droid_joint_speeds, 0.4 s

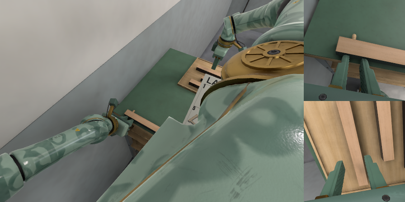R joints 67 94 -107 61 -80 63 116, 202 -739 79, 0 -1 -100, -8 100 -1, 36. L joints 71 -14 -121 64 77 -20 -165, 362 -238 17, 7 -66 -75, -99 -11 1, 20. Torso joints 427. Base. Head -52 54. Camera 84 -58 604, 36 -45 -81, -78 -62 0

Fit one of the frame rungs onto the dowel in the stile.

[-0.02, 0.00, -0.04, -0.01, 0.07, -0.05, -0.02, 0.67, 0.00, 0.00, 0.00, 0.00, 0.00, 0.00, 0.00, 0.82, 0.000, 0.000, 0.000, 0.000, 0.00, 0.00]
